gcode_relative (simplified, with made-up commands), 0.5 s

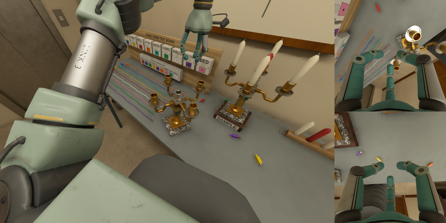R 441 -336 245, 10 -1 -100, -79 -61 -7, 35, tips 0 -25 147, 22 13 146, -22 13 146. L 585 150 311, -2 3 -100, -56 -83 -1, 36, tips 0 26 147, 22 -13 146, -22 -13 147. Base. Camera 98 33 498, 61 30 -73, 44 -90 0

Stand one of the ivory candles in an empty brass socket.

T1 G91 G1 X48.6 Y-99.8 Z-36.7 A0.4 B-0.9 C-7.9 S34.7
T2 G91 G1 X0.0 Y0.0 Z0.0 A0.0 B0.0 C0.0 S35.7
